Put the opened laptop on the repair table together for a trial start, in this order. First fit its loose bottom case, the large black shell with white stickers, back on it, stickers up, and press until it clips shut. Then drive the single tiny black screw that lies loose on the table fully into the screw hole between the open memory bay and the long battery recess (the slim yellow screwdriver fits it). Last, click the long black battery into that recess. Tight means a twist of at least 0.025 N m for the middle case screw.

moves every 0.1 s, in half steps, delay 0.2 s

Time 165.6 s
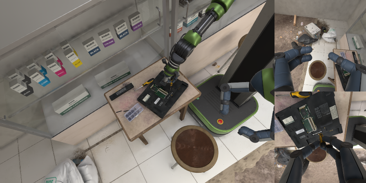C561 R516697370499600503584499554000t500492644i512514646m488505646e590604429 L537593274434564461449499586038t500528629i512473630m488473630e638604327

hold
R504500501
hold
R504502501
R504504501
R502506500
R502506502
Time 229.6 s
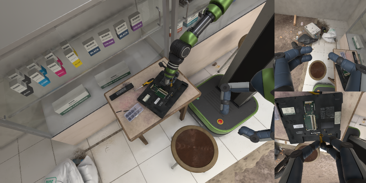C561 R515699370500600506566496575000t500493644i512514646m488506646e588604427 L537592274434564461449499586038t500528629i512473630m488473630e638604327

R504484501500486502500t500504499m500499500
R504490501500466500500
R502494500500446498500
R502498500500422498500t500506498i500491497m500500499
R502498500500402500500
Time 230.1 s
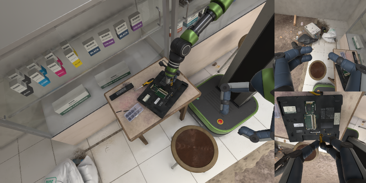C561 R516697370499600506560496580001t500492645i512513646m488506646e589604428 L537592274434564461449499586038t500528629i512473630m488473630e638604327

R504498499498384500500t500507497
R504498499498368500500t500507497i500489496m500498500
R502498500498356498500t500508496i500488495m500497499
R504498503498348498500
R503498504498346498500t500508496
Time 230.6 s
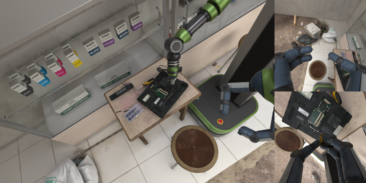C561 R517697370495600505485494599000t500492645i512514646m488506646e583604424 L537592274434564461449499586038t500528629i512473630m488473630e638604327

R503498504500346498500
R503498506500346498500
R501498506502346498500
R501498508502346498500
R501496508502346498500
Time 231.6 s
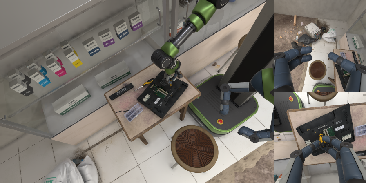C561 R517697371498600493420494440000t500493644i512514646m488506646e565600410 L537593274434564461449500586038t500528629i512473630m488473630e638604327

R498498502502346500500
R496498501502346502500
R498498500502346502500
R498498500502346502500
R498498498500346502500
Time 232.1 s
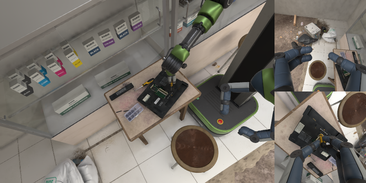C561 R516697371504600495516494401000t500493644i512514646m488506646e571602411 L537593274434564461449499586038t500528629i512473630m488473630e638604327

R498498498500346502500
R501498496498346502500
R501498496497354504500
R501500496497370504500
R499500496497392504500
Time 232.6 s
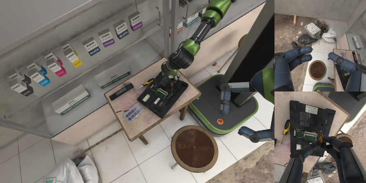C561 R515697371507600503598494480000t500493644i512514646m488506646e584604423 L537593274434564461449499586038t500528629i512473630m488473630e638604327

R497500496496416503500
R498500498498436502500
R498500500498454502500t500507497i500489496m500499500
R500500500498470502500t500505498i500490497m500501500
hold
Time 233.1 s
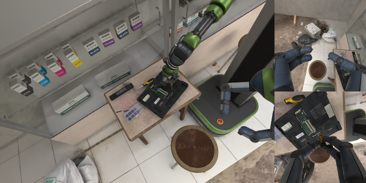C561 R515697370503600506589495545000t500493644i512514646m488506646e588604427 L537593274434564461449499586038t500528629i512473630m488473630e638604327

Rm500499500
Ri500490496m500499500
hold
hold
hold
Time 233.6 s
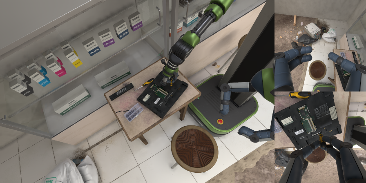C561 R515697370502600505584496554000t500492645i512514646m488506646e588604428 L537592274434564461449499586038t500528629i512473630m488473630e638604327

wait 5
R500498502
R498498502
hold
R498498502
R500502502
R500504502
R502506500
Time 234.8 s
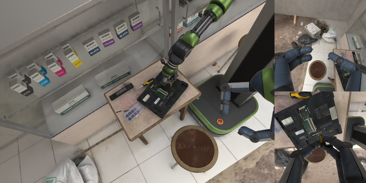C561 R514697370502600505584496554000t500492645i512514646m488506646e588604427 L537593274434564461449499586038t500528629i512473630m488473630e638604327

R500508500
R502508500
R502506502
R502504502
Rt500507497i500490496
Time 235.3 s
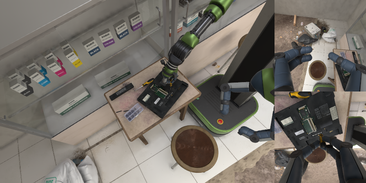C561 R514699370502600505584496554000t500492645i512514646m488506646e587604427 L537593274434564461449499586038t500528629i512473630m488473630e638604327

Rt500508496i500489496m500499499
Rt500509496m500498499
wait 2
R506504503502522500500
R508504503502548502500
R508504503502578502500
R503504504502598502500
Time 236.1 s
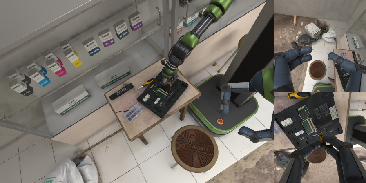C561 R514699370502600505587495549000t500493644i512513646m488506646e587604427 L537593274434564461449499586038t500528629i512473630m488473630e638604327

R499504506502616502500
R499504506502632502500
R499504506502642502500
R501504508502648502500
R503504508504648503500
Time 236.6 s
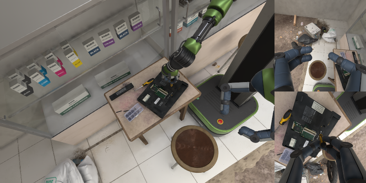C561 R515699371506600503597495477000t500493644i512513646m488506646e583604422 L537593274434564461449499586038t500528629i512473630m488473630e638604327

R505504509504648501500
R505502509504648501500
R507502509504650499500
R507504507502650498500
R507504505503650496500
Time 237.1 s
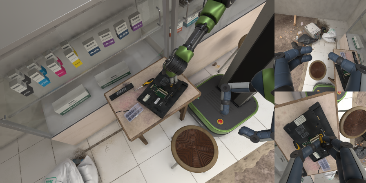C561 R515699371504600496529495404000t500493644i512513646m488506646e572602412 L537593274434564461449499586038t500528629i512473630m488473630e638604327

R509504505503648496500
R510502503503648496500
R508502503503648496500
R508504501500648498500
R506504499500648498500
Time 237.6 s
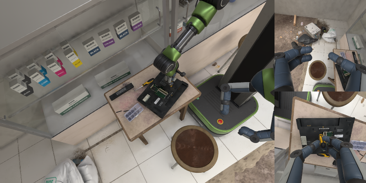C561 R516699371499600494424495435000t500493644i512513646m488506646e563600408 L537593274434564461449499586038t500528629i512473630m488473630e638604327

R506504499500650498500
R506504499498650498500
R506502499498650498500
R504504497498650498500
R503504496498650498500
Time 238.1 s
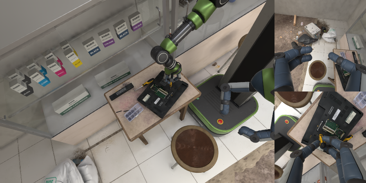C561 R517699371494600498406495533000t500493644i512513646m488506646e569602416 L537592274434564461449499586038t500528629i512473630m488473630e638604327

R502504498498650500500
R502504498498650500500
R500502498498646500500
R500502500496640501500
R498502500498630502500
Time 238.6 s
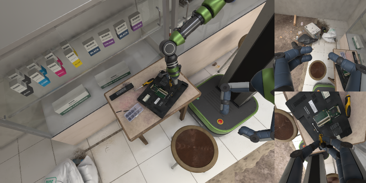C561 R516699370495600504471495596000t500493644i512514646m488506646e580604422 L537592274434564461449499586038t500528629i512473630m488473630e638604327

R500502500497614504500
R498502498497596504500
R498502498496574503500
R498502498496552503500
R502502500498530502500
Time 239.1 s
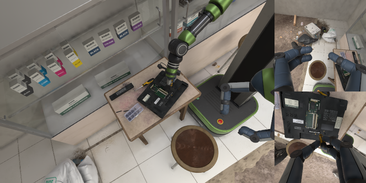C561 R516699370499600506551495586000t500493644i512513646m488507646e588604427 L537592274434564461449499586038t500528629i512473630m488473630e638604327

hold
hold
hold
hold
R502488502
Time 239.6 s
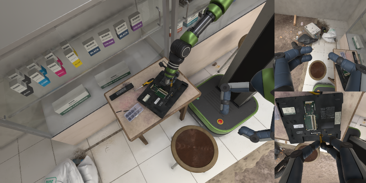C561 R515699370499600505565497576000t500493644i512513646m488507646e588604428 L537592274434564461449499586038t500528629i512473630m488473630e638604327

R500476500500498500500
R491470493500488500500t500507497i500490496m500499500
R484476486500476500500t500505498i500491496
R476482481500464500500
R475486478500460500500i500490496
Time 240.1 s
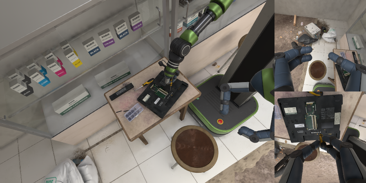C561 R515696369499600505563496578000t500493644i512514646m488506646e589604428 L537592274434564461449500586038t500528629i512473630m488473630e638604327

R473486478500460500500m500500499
R476488481498464500500
R482490485498470500500
R485492488498478500500
R493494493500486500500
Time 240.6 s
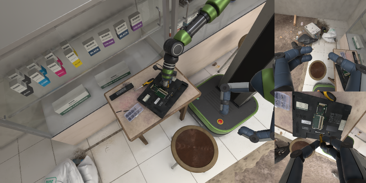C561 R509693365498600505538497592001t500492645i512514646m488506646e583604424 L537593274434564461449499586038t500528629i512473630m488473630e638604327

hold
hold
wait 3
L502502500
L502506500
Re504510503 L502508502e498510500
